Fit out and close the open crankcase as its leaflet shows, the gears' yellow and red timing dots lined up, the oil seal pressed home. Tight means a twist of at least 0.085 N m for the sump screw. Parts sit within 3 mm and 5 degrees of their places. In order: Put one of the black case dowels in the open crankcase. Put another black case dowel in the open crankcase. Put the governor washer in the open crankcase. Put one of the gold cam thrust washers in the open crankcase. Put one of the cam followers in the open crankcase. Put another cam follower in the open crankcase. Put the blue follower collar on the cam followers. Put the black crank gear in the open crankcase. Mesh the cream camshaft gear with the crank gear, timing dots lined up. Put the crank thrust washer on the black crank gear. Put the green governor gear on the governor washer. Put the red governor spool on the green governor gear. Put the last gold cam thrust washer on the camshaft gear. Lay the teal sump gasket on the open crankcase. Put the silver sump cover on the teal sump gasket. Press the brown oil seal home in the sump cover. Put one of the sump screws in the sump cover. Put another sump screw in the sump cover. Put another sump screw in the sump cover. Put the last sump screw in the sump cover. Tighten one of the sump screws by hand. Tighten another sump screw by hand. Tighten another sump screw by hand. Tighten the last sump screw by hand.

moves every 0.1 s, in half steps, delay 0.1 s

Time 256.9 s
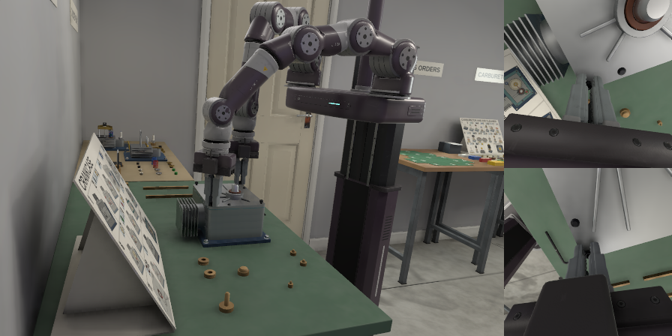C513 R494580539500600500400500490009e507456559 L479581487500600500594500466009e527477508

R504500505500606500500 L503500502500610500500
R504500505501606498500 L502500504500610500500
R505500506501606498500 L502500504500610500500
R507500505500606500500 L502500504500610500500
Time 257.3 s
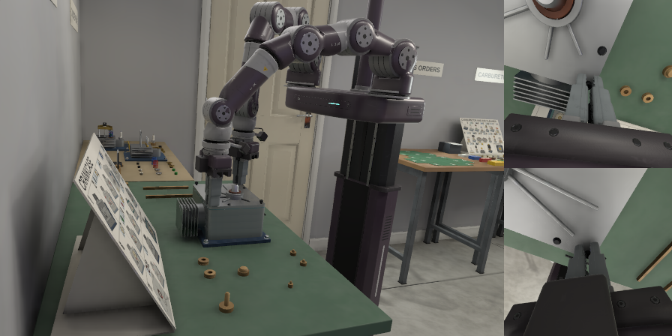C513 R494580540500600500424500564009e507456559 L479581487500600500538500408009e527477508

R507500505500606500500 L503500502500610500500
R507500505501606498500 L503500502500610500500
R508500503501606498500 L503500502499610502500
R506500502501606498500 L503500502499612502500
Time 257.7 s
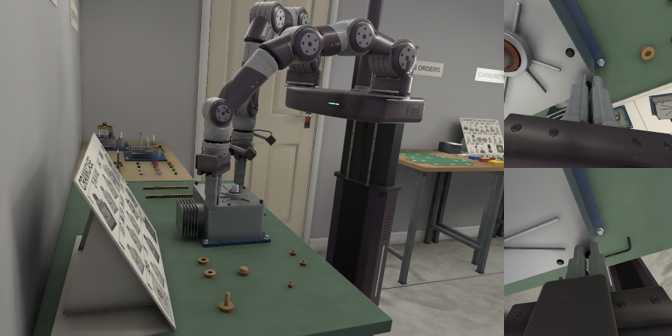C513 R494580540500600500493500600009e507456559 L479581487500600500458500409009e527477508

R506500502500606500500 L503500502500612500500
R506500502500606500500 L503500502500610500500
R506500502500606500500 L503500502500610500500
R506500499500606500500 L503500502500610500500
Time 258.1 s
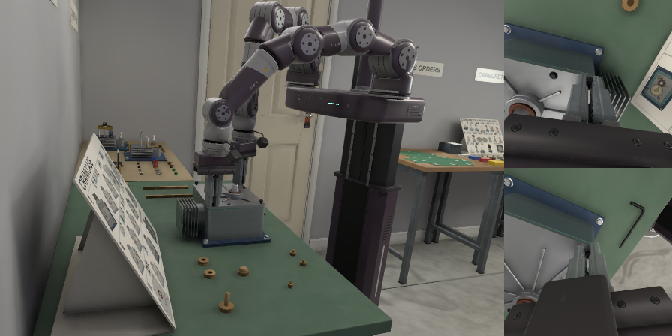C513 R494580540500600500574500567009e507457559 L479581487500600500402500481009e527477508

R506500499500604500500 L503502502499610502500
R506500499500606500500 L502502501499610502500
R506500499500606500500 L502502501500610500500
R503500500500582500500 L502502501500584500500
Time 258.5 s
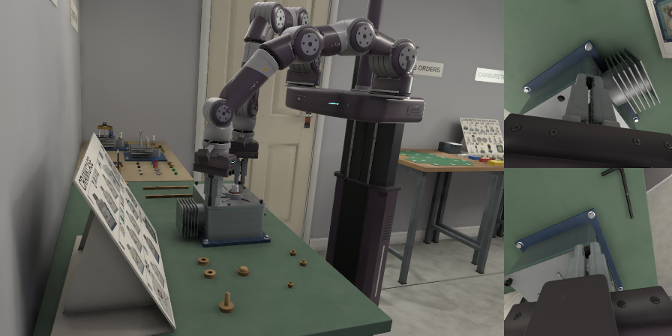C513 R494580540500600500600500494009e507457559 L479581487500600500420500560009e527478508

R503500500500540500500 L502500501500542500500
hold
hold
R503500500500498500510 L502500501500498500510
